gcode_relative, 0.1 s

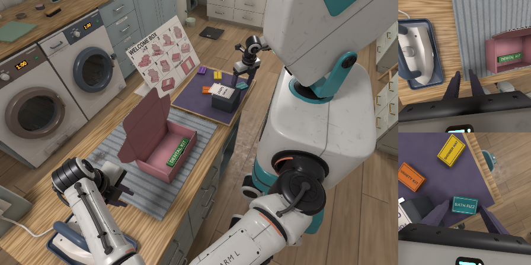R 313 -468 23, 10 -9 -99, -65 -76 0, 95. L 479 327 142, -1 -21 -98, -7 -98 21, 26. Base. Camera 159 460 791, 25 -56 -79, -92 -38 -2

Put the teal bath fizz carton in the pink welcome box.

T1 G91 G1 X0.0 Y0.0 Z0.0 A0.0 B0.0 C0.0 S59.4
